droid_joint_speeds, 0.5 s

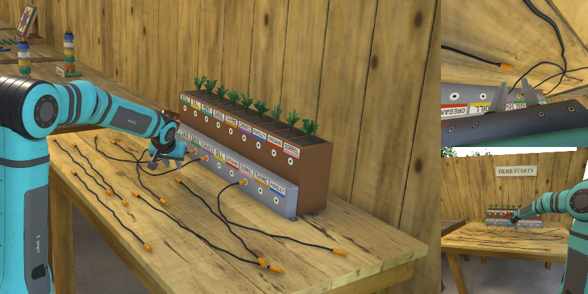R joints -38 -1 114 18 28 -26, 601 457 889, 42 50 -76, -77 63 -1, 30. Base. Camera -50 -1141 1547, 43 84 -32, 90 -44 5

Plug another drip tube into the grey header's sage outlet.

[0.16, -0.13, 0.14, 0.62, 0.45, -1.16, 0.73, 0.000, 0.000, 0.000]
